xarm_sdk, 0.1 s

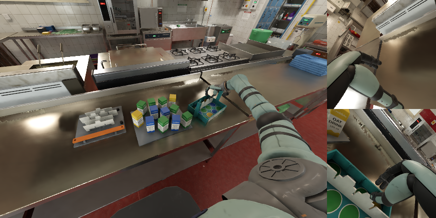R 548 -566 97, 11 8 -99, 96 26 13, 16, tips 13 25 104, 17 53 105, 4 54 105. L 420 502 336, 0 0 -100, -77 -64 0, 81, tips 13 10 103, 18 -89 104, 3 -90 105. Base. Head -22 41. Camera 109 -32 567, 65 -28 -71, -37 -93 3
right.set_servo_cartesian([547.8, -566.1, 97.3, 172.6, -2.8, 105.4])
right.set_gripper_position(171)
right.move_thumb(12.6, 24.8, 104.4)
right.move_index(17.3, 53.5, 105.2)
right.move_middle(3.8, 53.8, 104.9)
left.set_servo_cartesian([419.9, 501.7, 335.9, -179.9, 0.1, -50.2])
left.set_gripper_position(850)
left.move_thumb(12.7, 10.3, 103.3)
left.move_index(17.8, -89.0, 104.3)
left.move_middle(3.4, -89.5, 105.2)
base.move(0.0, 0.0, 0.0)
head.move(-22.0, 41.0)

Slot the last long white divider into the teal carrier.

right.set_servo_cartesian([552.1, -537.3, 128.9, 172.6, -2.8, 104.7])
right.set_gripper_position(168)
right.move_thumb(12.6, 25.0, 104.4)
right.move_index(17.3, 53.3, 105.2)
right.move_middle(3.8, 53.7, 104.9)
left.set_servo_cartesian([419.7, 501.9, 335.9, -179.9, 0.0, -50.2])
base.move(0.0, 0.2, 0.0)
head.move(-21.8, 41.0)
